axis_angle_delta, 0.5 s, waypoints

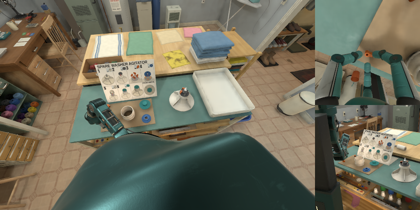R 515 160 51, 0 0 -100, -37 -93 0, 30, tips 0 -23 153, 20 12 152, -20 12 152. Camera 88 -34 767, 43 -26 -86, -51 -86 0

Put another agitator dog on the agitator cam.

position: 0.1 0.1 -2.2; rotation: 0.03 -0.96 0.28 0.1; gripper: 3.0; thumb: 0.0 0.0 0.0; index: 0.0 0.0 0.0; middle: 0.0 0.0 0.0
